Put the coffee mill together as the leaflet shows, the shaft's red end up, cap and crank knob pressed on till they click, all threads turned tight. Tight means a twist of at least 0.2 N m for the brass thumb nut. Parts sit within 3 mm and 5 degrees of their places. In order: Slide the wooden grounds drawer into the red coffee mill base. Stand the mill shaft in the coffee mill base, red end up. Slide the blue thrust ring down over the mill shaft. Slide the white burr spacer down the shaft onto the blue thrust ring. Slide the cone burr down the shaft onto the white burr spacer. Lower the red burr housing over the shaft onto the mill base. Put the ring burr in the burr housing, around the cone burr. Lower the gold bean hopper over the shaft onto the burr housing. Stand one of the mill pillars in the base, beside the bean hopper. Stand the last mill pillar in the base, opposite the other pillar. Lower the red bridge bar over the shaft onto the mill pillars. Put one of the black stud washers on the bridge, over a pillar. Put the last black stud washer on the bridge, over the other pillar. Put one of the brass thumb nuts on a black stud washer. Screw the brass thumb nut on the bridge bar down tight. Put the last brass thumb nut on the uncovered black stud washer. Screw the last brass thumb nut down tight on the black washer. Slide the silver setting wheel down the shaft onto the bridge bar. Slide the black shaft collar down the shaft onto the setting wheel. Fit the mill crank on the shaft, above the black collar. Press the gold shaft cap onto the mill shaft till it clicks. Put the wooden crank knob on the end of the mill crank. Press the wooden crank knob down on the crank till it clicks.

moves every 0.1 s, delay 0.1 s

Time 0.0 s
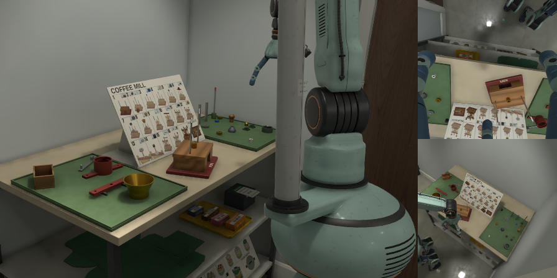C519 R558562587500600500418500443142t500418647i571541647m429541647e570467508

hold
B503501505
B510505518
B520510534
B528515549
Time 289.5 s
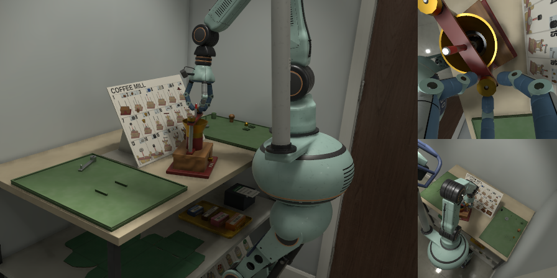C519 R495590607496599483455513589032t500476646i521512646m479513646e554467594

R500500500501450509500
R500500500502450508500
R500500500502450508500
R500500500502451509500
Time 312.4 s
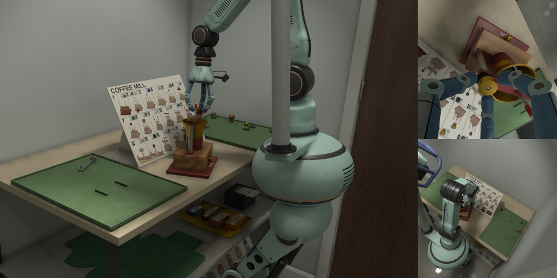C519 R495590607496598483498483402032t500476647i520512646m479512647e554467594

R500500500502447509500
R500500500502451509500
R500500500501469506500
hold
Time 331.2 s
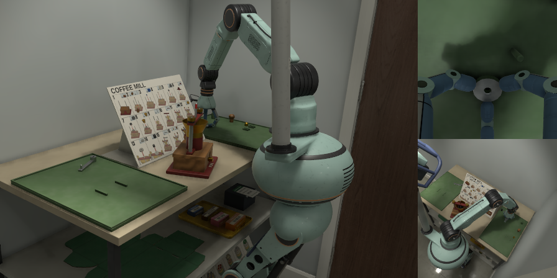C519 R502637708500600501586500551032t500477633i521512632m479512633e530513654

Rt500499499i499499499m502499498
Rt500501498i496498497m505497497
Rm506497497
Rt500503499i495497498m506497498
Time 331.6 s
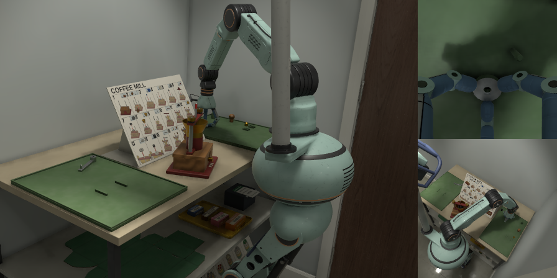C519 R502637708500600501586500551031t500476632i520511632m480512632e530513654

hold
hold
R500491499t500504498i493497497m507496497
R501481497t500505497i493496496
R504470488500499500500t500504498i495497497m506497497
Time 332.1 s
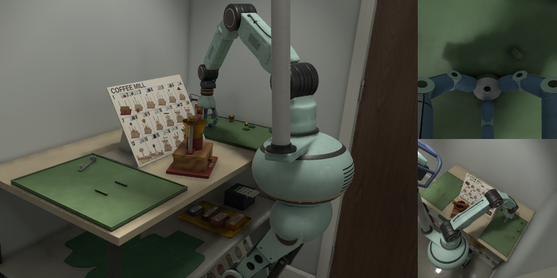C519 R502634708500600501586500551031t500476633i520511633m480512633e530510652

R508463477500498500500
R509462467500497500500i494497497m506496497
R509466460499497500500t500505497i493496496m507496496
R508468456499496500500i492496495m508495495
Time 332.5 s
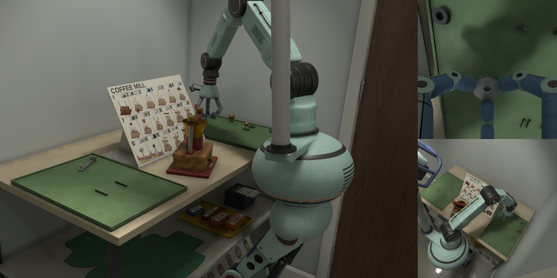C519 R506619697499600501584500554031t500476633i520511633m480512633e535493640

R507470455499496500500
R506472453499496500500
R504474452499496499500i493496496
R502474452499495499500
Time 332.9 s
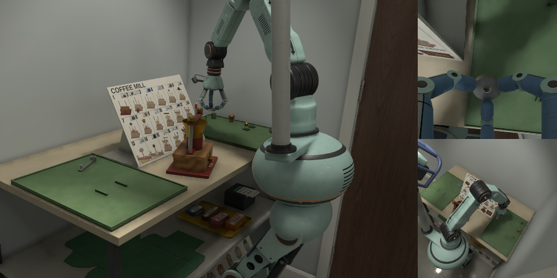C519 R509606677499600501581500559031t500476633i520511633m480511633e541479623

R501474451499495500500
R500475451499496500500
R498476451499496500500
R496477451499496500500
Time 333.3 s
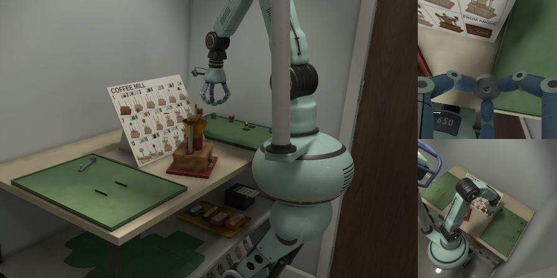C519 R509595655499600501577500564031t500476633i520511633m480511633e549470605

R495477451499496500500
R493477451499496500500
R492477450499496500500
R490478451499496500500
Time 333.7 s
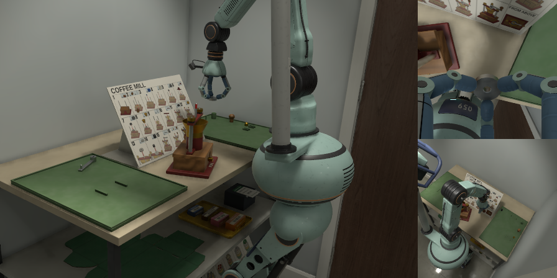C519 R507585633498600502573500569031t500476633i520511633m480511633e561466592

R488479451498496500500
R486480451498495500500
R485481450499496500500
R483484452499497500500
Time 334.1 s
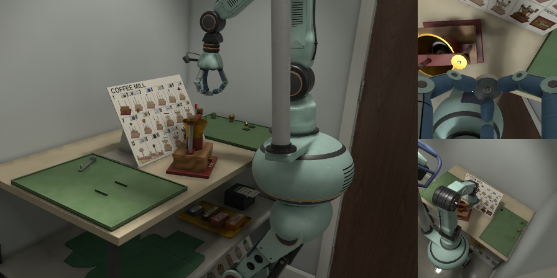C519 R501576612499600501568500574031t500476633i520511633m480511633e570465588

R482488455
R483495463498499500500
R485502472
R491509484
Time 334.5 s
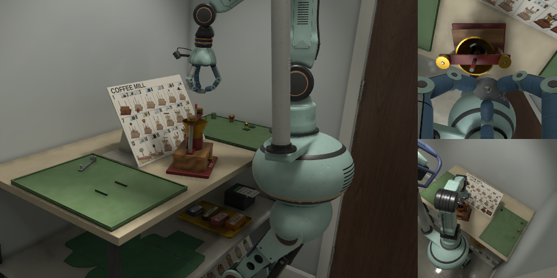C519 R495573594499600501566500575031t500476633i520511633m480511633e568465590

R496511494
R499507499
R500502500
hold
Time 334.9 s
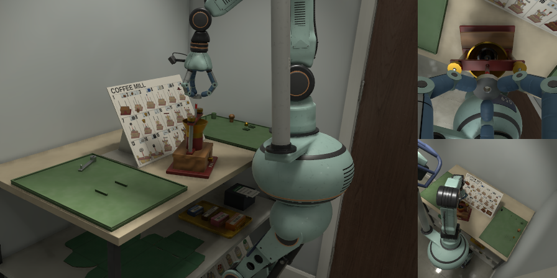C519 R493576591499600500566501575031t500476633i520511633m480511633e565465590

hold
R500505500500499499500
R500510500500499497500
R500512500
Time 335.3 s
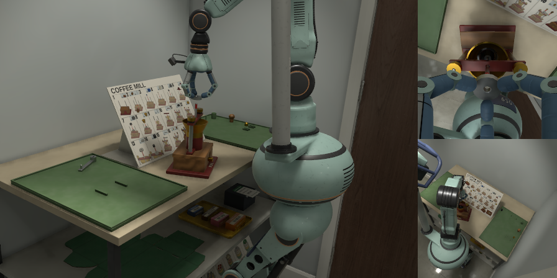C519 R493579591501600500565500576031t500476633i520511633m480511633e562465590

R500512500
R501514500
R500517500
R499520500
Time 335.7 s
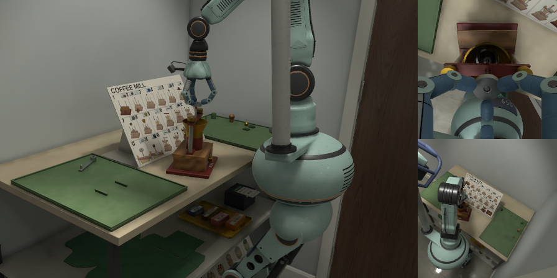C519 R493585591501600500565499576031t500476633i520511633m480511633e557466590

R500522500i494495496
R500519499
R500513499
R501507500
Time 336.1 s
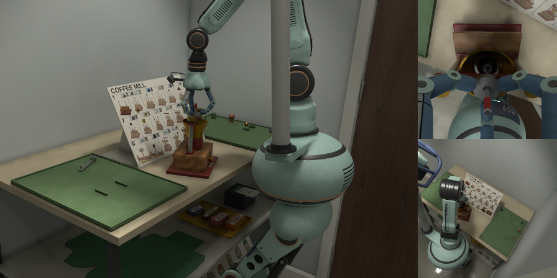C519 R493593591501600500565499576031t500476633i520511633m480511633e551467591

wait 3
Rt500503499i497498499m504497498
Rt500499500i499500500m501500500
Rt500498500i502501500m498501500
Rt500495500i504502500m496502500
Rt500495500i506504500m494504500
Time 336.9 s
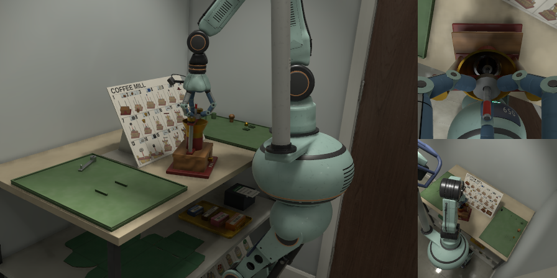C519 R493594591501600500565500576035t500473633i522511633m479512633e551467591

Rm495503500
hold
Ri501501500
R500496500
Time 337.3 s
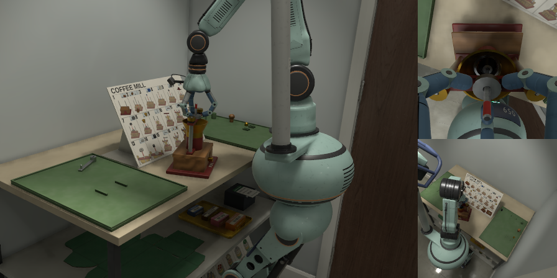C519 R493594591501600500565500576044t500470633i526514633m474515633e551467591

R500489500
R500480500
R500475500
R500476500
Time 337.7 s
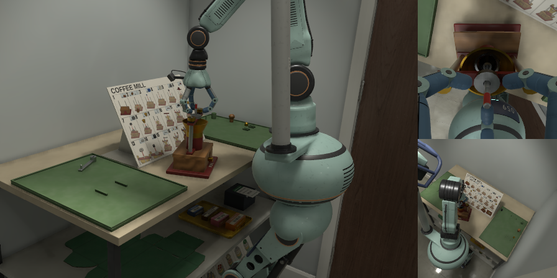C519 R493587591501600500565500576044t500470633i526515633m474515633e557466590

R500482500
R500489500
hold
R500499500
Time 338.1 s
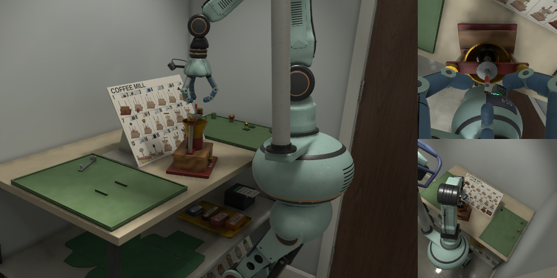C519 R493580591501600500565500576044t500470633i526515633m474515633e561465590

hold
hold
R500492504t500506500i495498500m504498500
R500483510500501500500
R502477521500503500500i495498500m504498500
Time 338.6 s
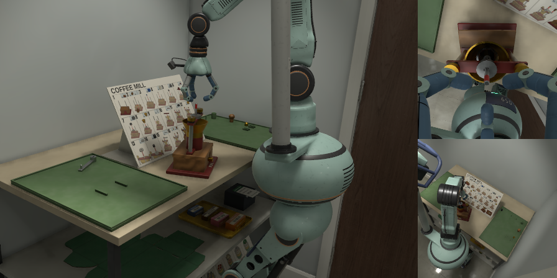C519 R493577593501600499566500575037t500474633i523513633m476514633e564465590

R504475533500505500500t500501499i498499499m502499499
R505476542501507500500t500504498i494496497m506496497
R505480547501508500500t500499500i498498499m502499499
R505484550501508500500t500502499i494496498m506497498
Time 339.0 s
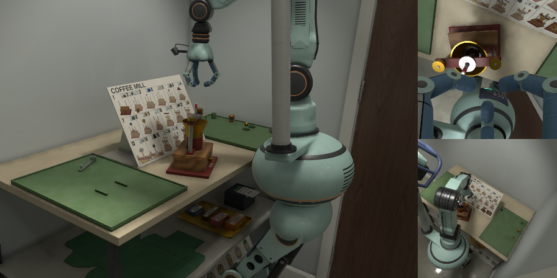C519 R495567608500600499571500570029t500477631i519511631m480511631e568465588

R505487552501509500500t500499502i502502502m498501502
R505490553501509499500t500499501
R504493553501509499500t500499501
R503496553501509500500
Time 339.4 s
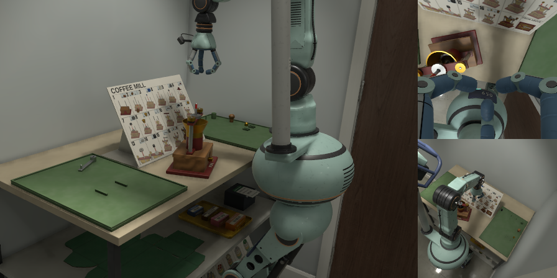C519 R497562630500600499580500560031t500476633i519512633m480512632e563465590

R503499553501509500500i501500500
R502502553501509500500
R501504553501509500500
R500508554501509500500
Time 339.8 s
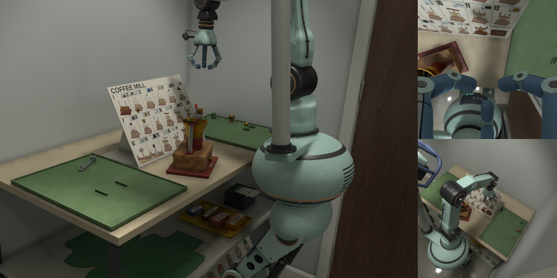C519 R498561653500600499588501548032t500476633i520512633m479512633e554468599

R499512552502508500500
R497516551502508500500
R495519550501508500500
R493524547501506500500
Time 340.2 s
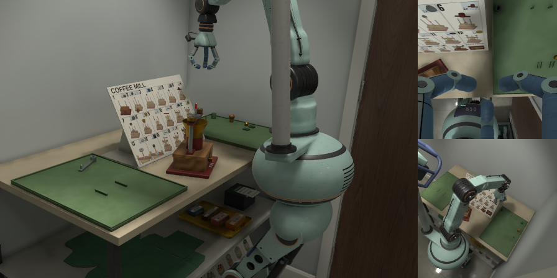C519 R497566676499600499593501537032t500476633i521512633m479512633e545474614

R491529544
R489534540501501500500
R486539534
R484544526
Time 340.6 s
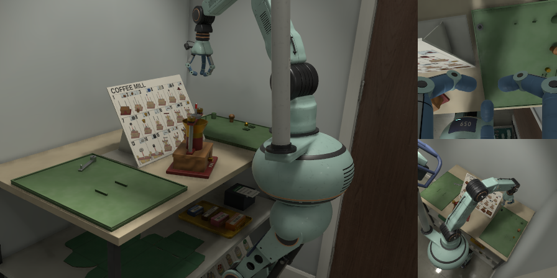C519 R493579695500600499594500533032t500476633i521512633m479512633e536485630

R483548518
R482549510
R481550503
R482551497
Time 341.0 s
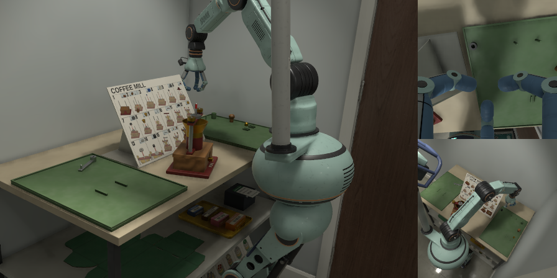C519 R486599702500600500594500533032t500476633i521512633m479512633e528498640

R483549493
R486542491
R489534491
R493526492
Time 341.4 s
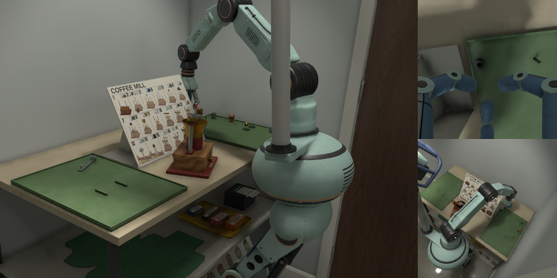C519 R479619699500600500594500533032t500476633i521512633m479512633e521507643

R495518494
R498509497
hold
hold
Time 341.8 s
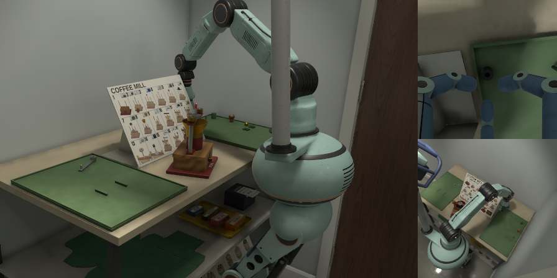C519 R477625697500600500594500533032t500476633i521512633m479512633e520509644

hold
R500500500499503500500
R500500500498505501500
R500500500498507501500
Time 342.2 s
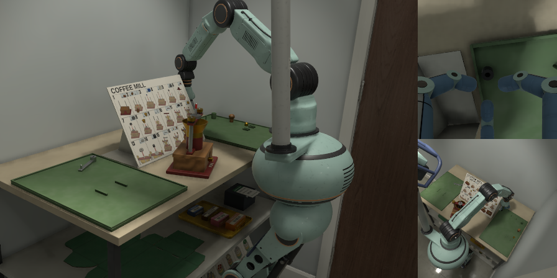C519 R477625697499600499596501529032t500476633i521512633m479512633e520510644

R500500500498508501500
R500500500497508502500
R500500500497508502500
R500500501497507501500
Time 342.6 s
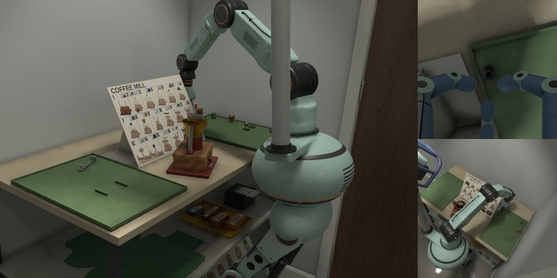C519 R477625697496600495598505517032t500476633i521512633m479512633e521510645

R500500500497508501500
R500500500497508502500
R500500500497508502500
R501500501498506501500
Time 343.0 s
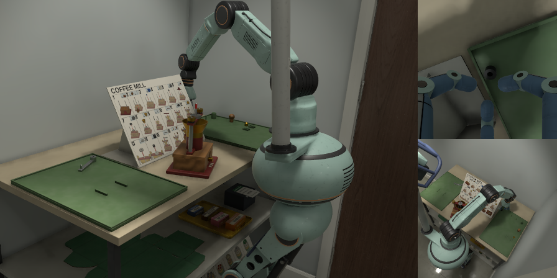C519 R477625697493599491600507505032t500476633i521512633m479512633e522511647

R500500500498504501500
hold
R500500500500501500500
hold
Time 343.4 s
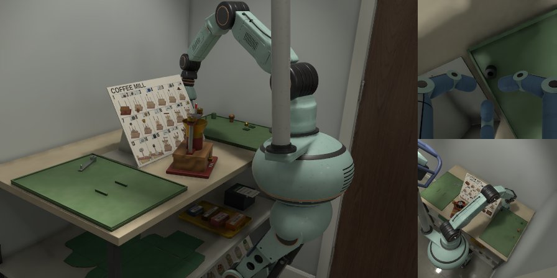C519 R477625697492599490600508501032t500476633i521512633m479512633e522511647

hold
R500507500
R500515500
R500520500
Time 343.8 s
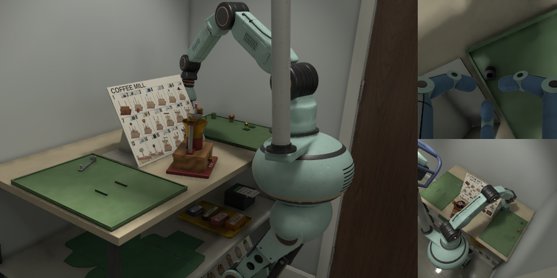C519 R477629697492599490600508501032t500476633i521512633m479512633e521513648

R499522500
R499518500
R500512500
R501506500
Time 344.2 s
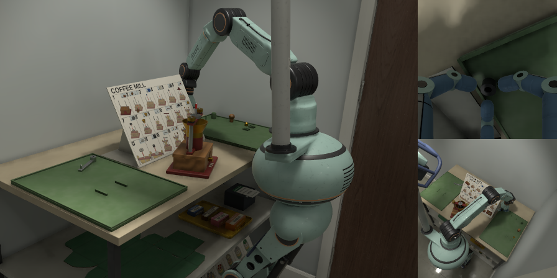C519 R477636697492599490600508501032t500476633i521512633m479512633e520518650

hold
hold
R500500500
Rt500505500i495497500m505498500
hold
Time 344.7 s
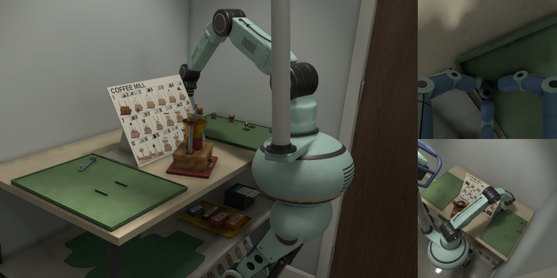C519 R477637697492599490600508501030t500477633i520511633m480512633e520518650

Rt500505500m505497500
Rt500504500i495497500m504497500
Rt500503500i495497500m504497500
Rt500504500i495497500m505497500
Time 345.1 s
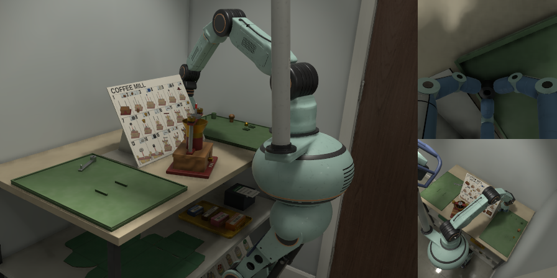C519 R477637697492599490600508501018t500483633i514508633m485509633e520518650

Rt500500499i498499498m502499498
Rt500502498i496498496m505498496
R500501500499500500500t500504496i493496494m507496494
hold
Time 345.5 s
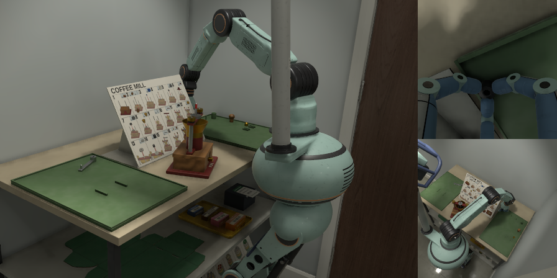C519 R477637697492599490600508501016t500483632i514507632m486508632e520518650

hold
hold
R501490502t500503498
R504479505
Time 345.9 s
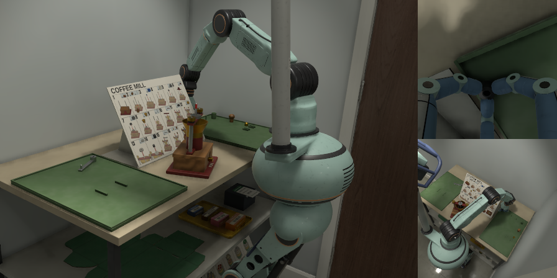C519 R477635697492599489600508501016t500484631i513507632m486508632e520517650

R509469508
R514461510
R518454509
R521453505
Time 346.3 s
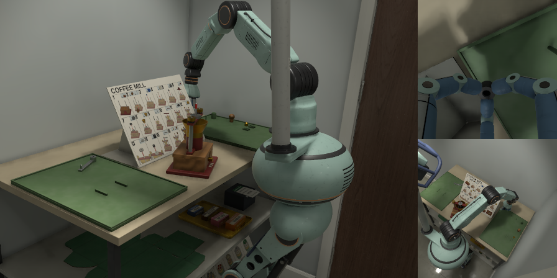C519 R483618701492599490600508501016t500483631i513507632m486508632e526507647

R522453496
R522455485
R520459474
R516465465
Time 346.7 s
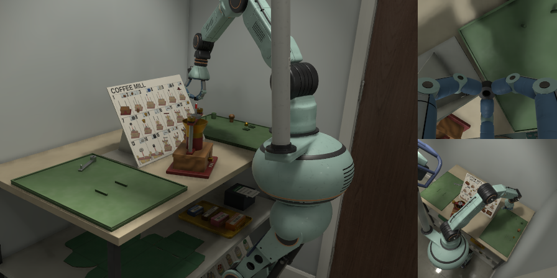C519 R493599695491599490600509501016t500483631i513507632m486508632e535492638

R512469458500498499500
R509473454500496499500
R507477451499492500500
R504479450499488500500
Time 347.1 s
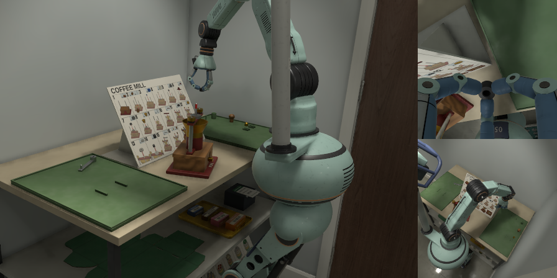C519 R497587675492599490599509507016t500483631i513507632m486508632e542478621

R502481449500485499500
R500483447500484500500
R499485447499484500500
R498486448499484500500
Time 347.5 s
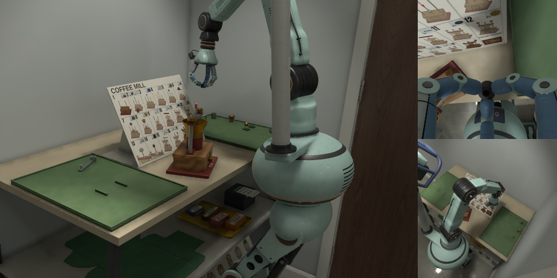C519 R498579652494599490595508530016t500483631i513507632m486508632e549470605

R497487448500484500500
R497488446500484500500
R496489446499484500500
R495490445499483501500
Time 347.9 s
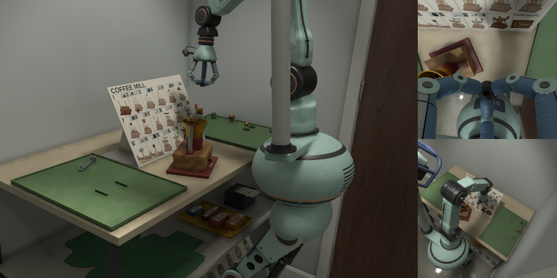C519 R497574629497599490585508552016t500483631i513507632m486508632e559466593

R494491446499484501500
R494493446499485500500
R493496447499486500500
R493500450499488501500
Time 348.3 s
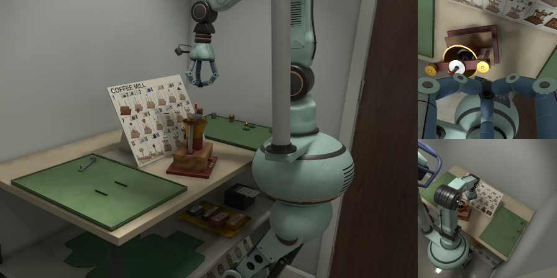C519 R495571606499599490571508570016t500483631i513507632m486508632e566465589

R494506458499492501500
R496512468
R497515481499499500500
R499514492
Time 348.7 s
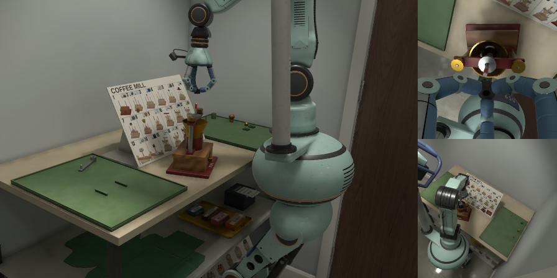C519 R493576591499599490566508575016t500483631i513507632m486508632e565465590

R499508498t500503499i492497495m506496497
R500503500
hold
hold
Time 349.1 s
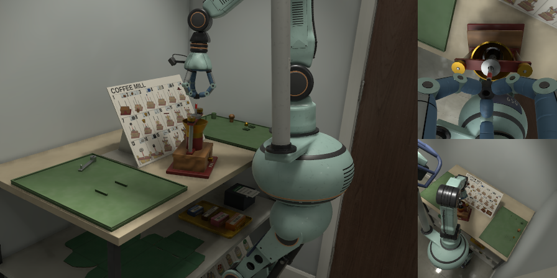C519 R493577591499599489566509575016t500483632i513507632m486507632e563465590

R500504500500500502500
R500508500500500503500
R501509500500500502500
R500510500
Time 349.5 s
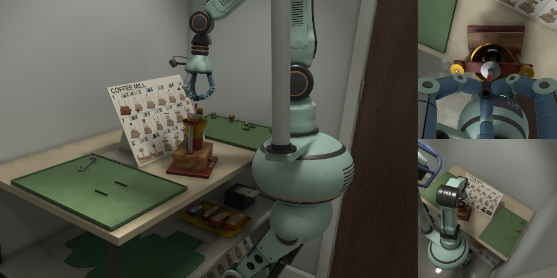C519 R493580591496599489566511575016t500483632i513507632m486507632e563465590

R500512500
R500514500
R500517500
R500520500
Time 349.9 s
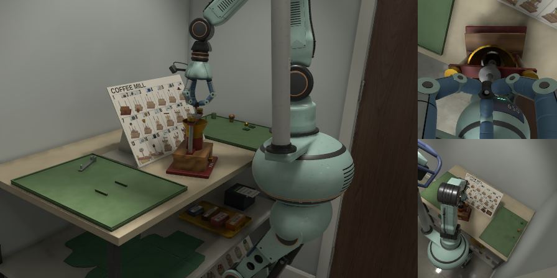C519 R493586591496599489566511575016t500483632i513507632m486507632e558466591

R500517500
R500512500
R500506500
R500502500
